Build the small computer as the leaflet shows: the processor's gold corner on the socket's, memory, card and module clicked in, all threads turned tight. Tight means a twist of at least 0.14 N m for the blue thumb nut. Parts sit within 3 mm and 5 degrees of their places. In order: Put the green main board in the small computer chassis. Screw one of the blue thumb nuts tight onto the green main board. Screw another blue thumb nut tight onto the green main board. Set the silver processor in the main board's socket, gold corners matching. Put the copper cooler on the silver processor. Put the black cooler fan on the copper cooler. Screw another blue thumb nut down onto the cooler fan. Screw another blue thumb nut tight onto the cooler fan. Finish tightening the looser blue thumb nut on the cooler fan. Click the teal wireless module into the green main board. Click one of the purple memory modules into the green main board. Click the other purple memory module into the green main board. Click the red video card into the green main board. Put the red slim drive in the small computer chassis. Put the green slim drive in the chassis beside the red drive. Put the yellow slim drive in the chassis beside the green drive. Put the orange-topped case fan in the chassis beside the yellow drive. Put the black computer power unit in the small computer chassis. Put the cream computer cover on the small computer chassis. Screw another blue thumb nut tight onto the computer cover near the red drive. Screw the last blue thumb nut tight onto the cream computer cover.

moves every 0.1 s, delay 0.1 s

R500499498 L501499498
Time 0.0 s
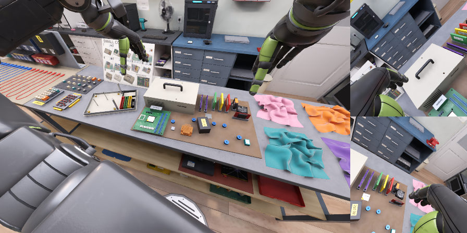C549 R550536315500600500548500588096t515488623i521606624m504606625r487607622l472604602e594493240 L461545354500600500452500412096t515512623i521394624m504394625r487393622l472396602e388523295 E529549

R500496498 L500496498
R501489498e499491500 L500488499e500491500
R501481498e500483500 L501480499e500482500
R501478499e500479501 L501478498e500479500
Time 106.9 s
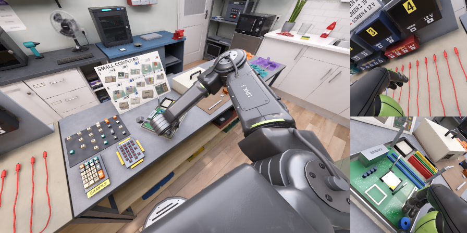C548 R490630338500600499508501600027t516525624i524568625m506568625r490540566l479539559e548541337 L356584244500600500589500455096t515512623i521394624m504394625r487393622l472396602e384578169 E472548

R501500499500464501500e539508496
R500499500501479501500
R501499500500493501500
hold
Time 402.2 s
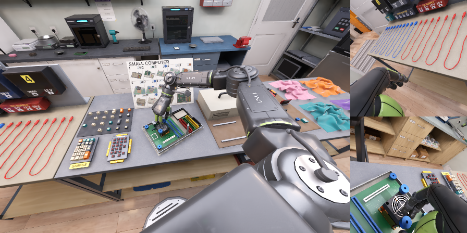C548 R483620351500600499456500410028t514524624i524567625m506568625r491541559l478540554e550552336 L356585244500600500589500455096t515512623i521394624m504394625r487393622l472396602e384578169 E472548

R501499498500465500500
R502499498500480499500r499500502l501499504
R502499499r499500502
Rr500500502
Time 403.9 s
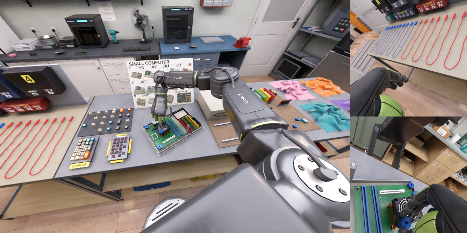C548 R484620350501600499487499401013t515530624i524558625m506558625r490540564l479539557e542552337 L356585244501600500589499455096t515512623i521394624m504394625r487393622l472396602e385578169 E472548

R501499500501531500500t503523492i497487495m499488494r500500497l501501497
R501499500501541500500t505526491i497486495m499486494
R500499501500541501500t506529489i497485494m500485493r500500497l500500498
R500499501499526501500t507530488m500484492l500500498
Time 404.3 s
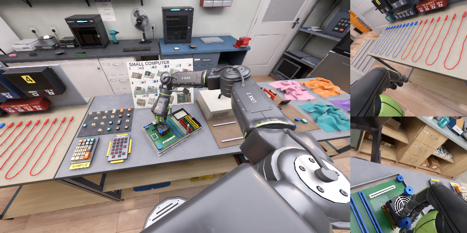C548 R483621350501600500442501418012t512530624i524557625m505558626r490540560l479540554e556551336 L356586244500600500589500455096t515512623i521394624m504394625r487393622l472396602e385579169 E472548

Rt508530488r500501497
Rl500501498
hold
R500499500501502500500m500483491r500501499
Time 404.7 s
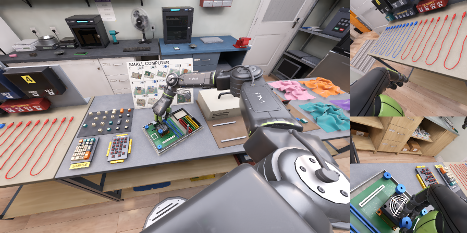C548 R483621351501600499430500428012t514530624i524556625m505558626r490541557l479540552e558551336 L356586244500600500589500455096t515512623i521394624m504394625r487393622l472396602e384579169 E472548

R500499500501509500500
R500499501500516500500
R501499501500520500500r499501499l500501500
R501499501501521501500
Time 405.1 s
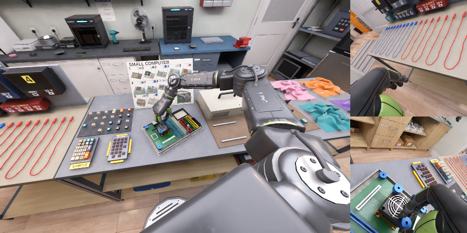C548 R483621350501600498419500441012t514530624i524555625m508559626r490542557l479541551e563549335 L356586244500600500589500455096t515512623i521394624m504394625r487393622l472396602e385579169 E472548

R501499501501514501500
Rt509529488m497482490
hold
hold
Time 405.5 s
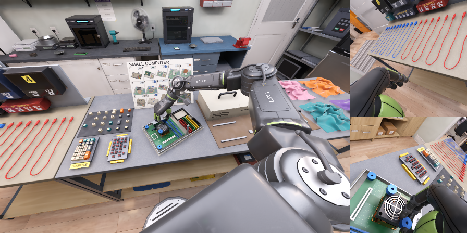C548 R483621351500600499411500455010t513531624i524555625m504557625r490543556l478542551e566548334 L356586244500600500589500455096t515512623i521394624m504394625r487393622l472396602e384579169 E472548

Rt507522493i497490496m502488494
R500498501500499500500t502507499i499496499m501496499
Rt499499500i500501500m501502501
R501499500501497500500t499497500i500502500m500504500
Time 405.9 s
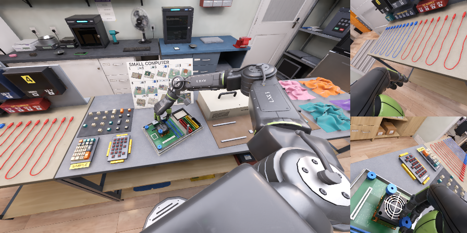C548 R483621351501600499411500454011t514530624i525557625m504557625r490543556l478542551e566548334 L356586244500600500589500455096t515512623i521394624m504394625r487393622l472396602e385579169 E472548

R501499500501489500500t499495500i500504500m500506500
R501499500500480500500t501493500i500510500m501510500r500500503l501498502
R501500499500472500500t501497500i499511499m502508500r500499504l501497503
R501500498500466500500t502500500i499507500r500498507l500498505
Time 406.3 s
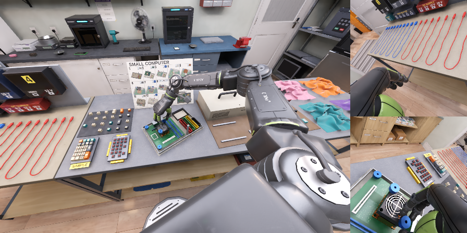C548 R483621351500600499423500436025t514524624i525564625m504565625r490542558l479541552e559551336 L356586244500600500589500455096t515512623i521394624m504394625r487393622l472396602e385579169 E472548

R501499498500463500500i499502500m501501500r500500504
R502498499500463500500i499499500r500501503
R502499499500467499500t500501500r500500502l501500502
R502500499500473499500i500499500r500500502
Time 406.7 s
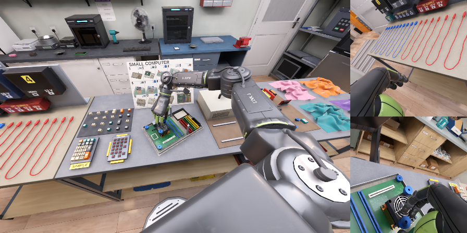C548 R484621351500600499468499405028t515525624i524568625m506568625r490542563l478539556e545553337 L356586244500600500589500455096t515512623i521394624m504394625r487393622l472396602e385579168 E472548

R501499499500484500500l501500502
Rr500499501l500500502
R502499500r500499501
hold
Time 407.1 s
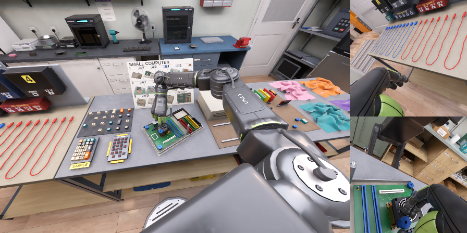C548 R484621350500600499487499401027t515526624i524568625m506568625r490541565l478539559e541553337 L356586243501600500589500455096t515512623i521394624m504394625r487393622l472396602e385579169 E472548

Rt500504500i500496500m501496500
Rr500500501
Rt500504500i500496500m500495500
Rt500501500i500496500m500495500
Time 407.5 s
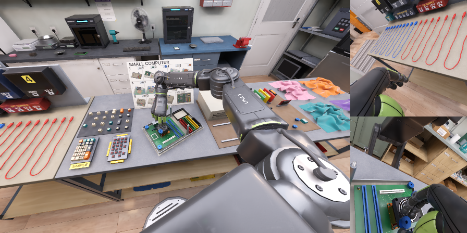C548 R484621351501600499487499401021t515528624i524564625m507564625r490541566l478539560e541553337 L356586243500600500589500455096t515512623i521394624m504394625r487393622l472396602e385579168 E472548

Rt500499500i500496500m500495500
Ri500495500m500495500
Ri500495500m499500500
Ri500495500m500501500
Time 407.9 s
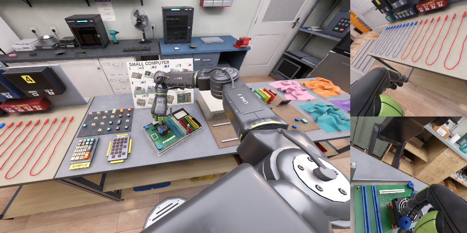C548 R484621350501600499487499401017t515527624i524559625m507560626r490541566l478539560e541553337 L356586243500600500589500455096t515512623i521394624m504394625r487393622l472396602e385579169 E472548

Rt500506499i499498499m500496498
Rt501515496i498494497m500491497r500500497l501500498
R501500500500502500500t501515496
R501499500500516500500t501516495i498492497m499491496r500500497l501501497
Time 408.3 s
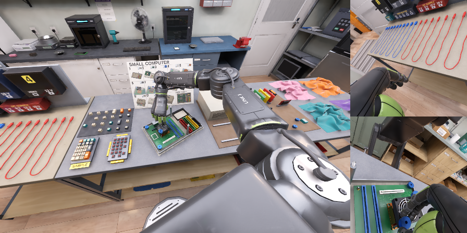C548 R484621351501600499486499401014t515530624i524558625m506559625r490541564l479539558e541553337 L356586244501600500589500455096t515512623i521394624m504394625r487393622l472396602e385579169 E472548

R501499500501532500500t501519494i498490496m499490495r500500497
R501499500501540500500t502520493m499489495l501500498e538493498
R500499500500541501500t505522493i498489496m500488495r500500497l500500498
R500498500500526501500t508525491i498488496m500486494l500500498
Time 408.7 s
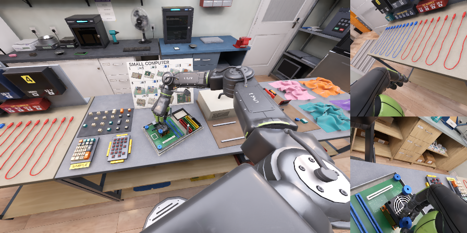C548 R483621350501600500436500423011t510531623i524556624m506559625r490540561l479540555e556551336 L356585244500600500589500455096t515512623i521394624m504394625r487393622l472396602e384579169 E472548

R500498501500509501500t510528489i497488495m499485492r500501497l500500498
Rm498483491l500501498
Rt511527489r500501497l500501498
R499499500500502500500m500484492l500501498
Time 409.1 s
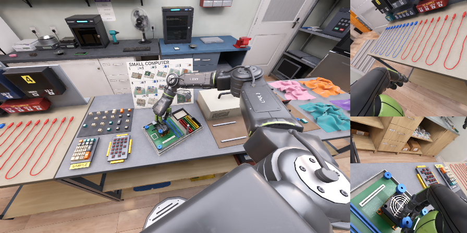C548 R484621351501600499431500428010t510532623i523556625m505559625r490541558l478541553e558551336 L356586244500600500589500455096t515512623i521394624m504394625r487393622l472396602e385579169 E472548

R499499500500509500500
R500499501501516500500t511527489i498487495r500501499l500501499
R500499501501521501500
R500499501500522501500
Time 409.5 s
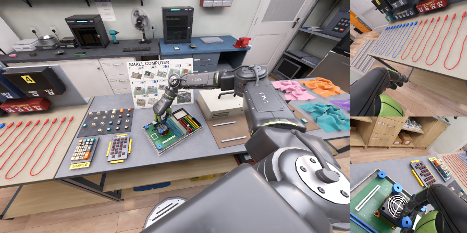C548 R483621351501600499417500444010t511531623i525556625m508559625r490542556l478542551e563550335 L356586244500600500589500455096t515512623i521394624m504394625r487393622l472396602e385579169 E472548

R501499500500514500500t512528489r499501499
hold
R500499500t513528489m497483491
hold
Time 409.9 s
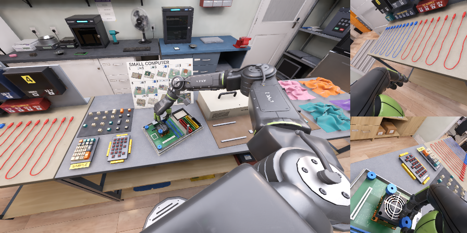C548 R483621351501600499411500455010t511532623i525556625m508559625r489543556l478542551e566549334 L356586244500600500589500455096t515512623i521394624m504394625r487393622l472396602e385579169 E472548

Rt511521493i497491496m497487493
Rt503508498i499497499m499496498
R500499500500499500500t499499500i500501500m501501500
Rt499497500i500503500m502504501
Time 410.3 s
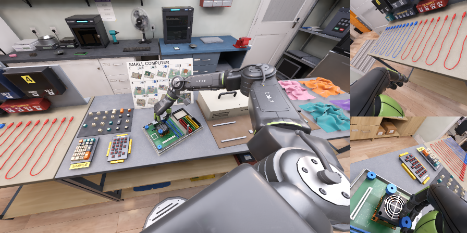C548 R483621351501600499411500454012t511530624i526557625m507560625r489543556l478542551e565549334 L356586244500600500589500455096t515512623i521394624m504394625r487393622l472396602e384579169 E472548

R500499500501497500500t500495500i500505500m501505500
R501499499501489500500t503493500i500510500m500509500r500498504l501498503
R502499499500480500500t504496501i498511500m499506500r500499504l500499503
R502499499499472500500t503500500i498506500r500498507l501498505
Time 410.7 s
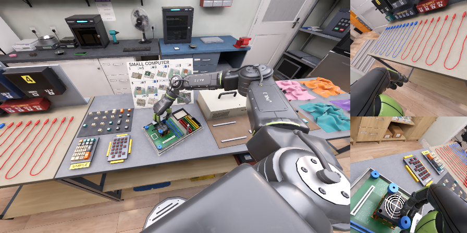C548 R483621351501600500420500440028t513524624i526567625m507568625r490541559l478540553e562550335 L356586244500600500589500455096t515512623i521394624m504394625r487393622l472396602e385579169 E472548

R501500498500465500500t502502500
R501500498500463500500r500500504l500500502
R501499499500463500500r500500502l500500502
R502499499500467500500r500500502
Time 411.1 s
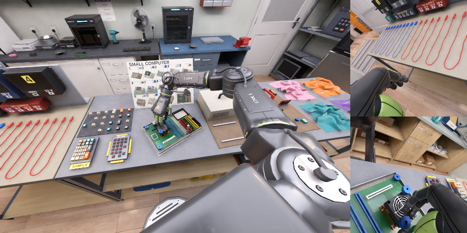C548 R483621351500600500462500407027t515526624i524568625m507568625r490541564l478540557e548553337 L356586244500600500589500455096t515512623i521394624m504394625r487393622l472396602e385579168 E472548

R502499499500473500500
R502499499500485499500r500500501l501500502
hold
hold
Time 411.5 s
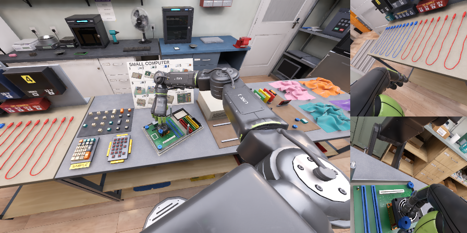C548 R484621350501600499487499401027t515526624i524568625m507568625r490541566l479539559e541553337 L356586243501600500589500455096t515512623i521394624m504394625r487393622l472396602e385579169 E472548

Rt500503501i500497501m499495500
hold
Rt500504500i500495500m500494500
Rt500506500i500493500m500494500
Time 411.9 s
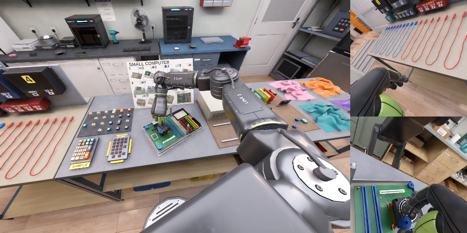C548 R484621350501600499487500401021t515528625i524565626m506563626r490541566l479539560e541553337 L356586243500600500589500455096t515512623i521394624m504394625r487393622l472396602e385579168 E472548

Rt500501500i500494500m500495500
Ri500494500m500494500
R501499499i500493499m500499499
Rt500504499i499498499m500498499
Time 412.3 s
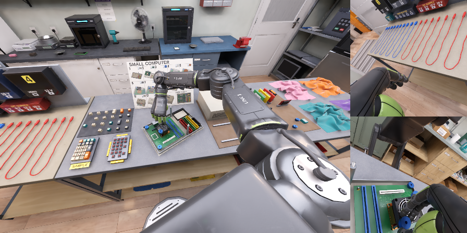C548 R484621350501600499487500401015t515528625i525558626m506559626r490541566l479539560e541553337 L356586244500600500589500455096t515512623i521394624m504394625r487393622l472396602e385579169 E472548

Rt501516496i498494498m500494497r500500499l500500499
Rt502525492i497491496m499489495r500500497l500500497
R501499500500502501500t502525492i498489496
R501499499500516501500i498488496m499489495r500500497l501501497
R501499499500532500500t503524491i498487495m500488494r500500497l501501498e529495500
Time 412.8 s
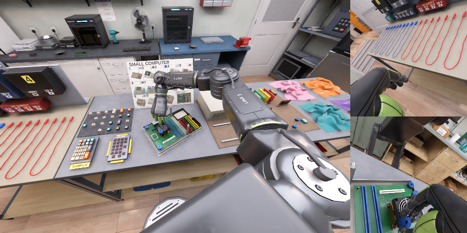C548 R484621350501600499483500402012t514531625i524558626m506558625r490540563l478539557e544553337 L356586243500600500589500455096t515512623i521394624m504394625r487393622l472396602e385579168 E472548

R500499500500541500500t505528489i497487494m500487493l501501498
R500499500500541500500t508531487i496486494m499485492r500500497l500500498
R500498500500526501500t511532487m498483492l500500498
R500498501500510501500t514531487m499482491r500501497l500500498
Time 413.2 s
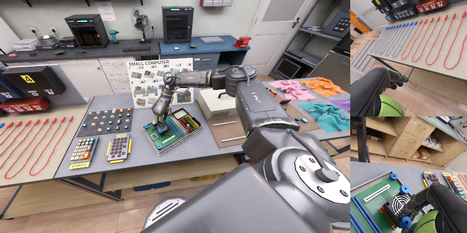C548 R483621350501600499433500426010t507532624i524556625m506559626r490540560l479540554e557550336 L356585244500600500589500455096t515512623i521394624m504394625r487393622l472396602e384579169 E472548

Rt515531487i497486494l500501498
hold
R503499498500501500500t512531487i497483493m496485492r500501498l500501499
R504499498501508500500
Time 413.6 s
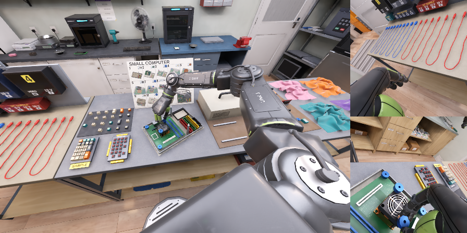C548 R483621351501600499430500429010t511532624i524558626m510556625r490541557l478541552e559550335 L356585243501600500589499455096t515512623i521394624m504394625r487393622l472396602e385579168 E472548

R504499498500516500500
R503499498500520500500t514531486r500501499l500500499
R502499499500521500500
R502498499500514500500t518531486i495484493
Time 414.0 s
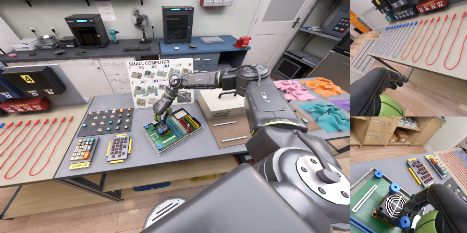C548 R483621351500600500415500448009t508533623i525557625m508557625r490542556l478542551e565548334 L356585243500600500589500455096t515512623i521394624m504394625r487393622l472396602e385579168 E472548

hold
R502499498
Rt520531486i495483493
Rt513524492i497486495m498488494
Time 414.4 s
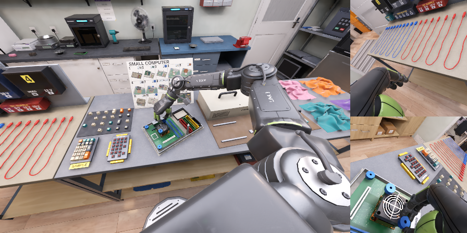C548 R483621351500600499411500455009t508533624i524558626m508557625r490543556l478542551e566548334 L356585243501600500589499455096t515512623i521394624m504394625r487393622l472396602e385579168 E472548

Rt506508498i500495498m499496498
Rt498499500i502500500m500503501
Rt498497500i500503500m500505501
Rt499496499i500504499m501506500
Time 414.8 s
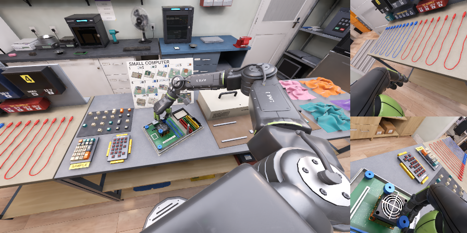C548 R483620351500600499411500455012t508531624i525560626m508557625r490543556l478542551e566548333 L356585243500600500589500455096t515512623i521394624m504394625r487393622l472396602e385579168 E472548

Rt504492500i499509499m500512500r500499504l501499504
Rt507493500i499507500m499512500l500499503
Rt506498500m498507500r500498507l501498505
R501499500500498500500t503501500m499500500r500499503l500499502
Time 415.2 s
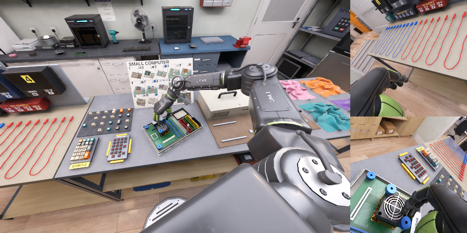C548 R483620351500600499411500455030t512523624i524568625m508570625r490542559l478541554e566548334 L356585244500600500589500455096t515512623i521394624m504394625r487393622l472396602e384579169 E472548

R501499499500490500500t501502501m499498500r500500502l500500502
R501499499500480500500i500499500r500500502l500500502
R501500499500471500500t501501500
R501499499500465500500t501501500r500500502
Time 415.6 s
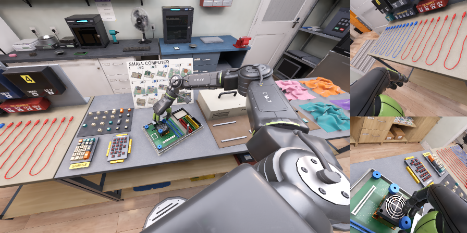C548 R483620351500600500422500437028t514525625i524568626m506569625r490541563l478540557e560550335 L356585244500600500589500455096t515512623i521394624m504394625r487393622l472396602e384579169 E472548

R501499499500462500500r500500502l501500502
R502499499500462500500
R502499499500467499500
R502499499500473499500r500500501l500499501
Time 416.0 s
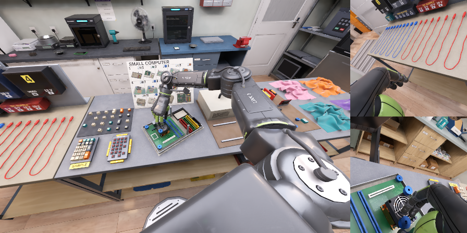C548 R483620350500600499468499405027t515526624i524567626m506568625r490541565l479540559e545552337 L356585244500600500589500455096t515512623i521394624m504394625r487393622l472396602e385579169 E472548

R502499499500484500500
hold
hold
hold
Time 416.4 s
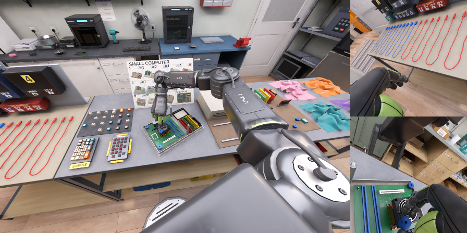C548 R484620350500600499488499401027t515526624i524567626m506568625r490541566l479539560e542553337 L356585243501600500589500455096t515512623i521394624m504394625r487393622l472396602e385579169 E472548

Rt500505500i500494500m500496500
hold
Rt500505500i500494500m500496500
Rt500500499i500494500m500496500
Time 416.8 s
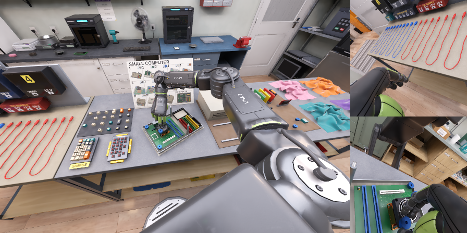C548 R484620350501600499487499401020t515529625i524562626m506565625r490541566l479539560e541553337 L356585244500600500589500455096t515512623i521394624m504394625r487393622l472396602e385579169 E472548

R501499499t500499500i500494500m500496501
Ri500494499m500495500
Ri500499499m500495500
Rm500494500
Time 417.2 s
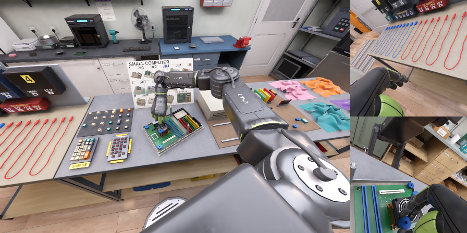C548 R484620350501600499487499401016t515527625i524557626m506560626r490541566l479539560e541553337 L356585243500600500589500455096t515512623i521394624m504394625r487393622l472396602e385579169 E472548

Rt500507499i499496499m500498499
Rt501517495i498491497m500494496r500500498l501501498
Rt502524492i497487496m499491494r500500497
Rm499490495l501500497
